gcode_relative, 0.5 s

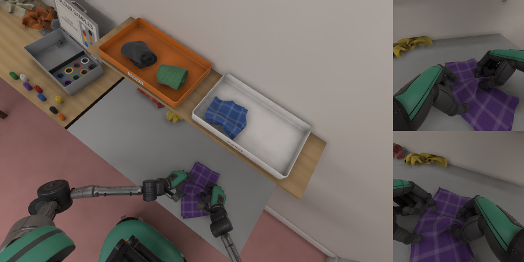R 511 -41 14, -3 46 -89, 100 6 0, 10, tips 16 29 123, 16 66 125, 7 44 72, -10 41 64, -21 39 59. L 481 27 25, 7 -55 -83, -99 -15 1, 39, tips 15 -10 125, 15 -84 126, 6 -44 74, -10 -40 66, -22 -39 60. Base. Camera 322 3 978, 38 15 -91, 58 -81 11

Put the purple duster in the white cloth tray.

T1 G91 G1 X0.0 Y0.0 Z0.0 A0.0 B0.0 C0.0 S13.2
T2 G91 G1 X0.5 Y-0.1 Z-11.8 A0.0 B0.0 C0.0 S39.3
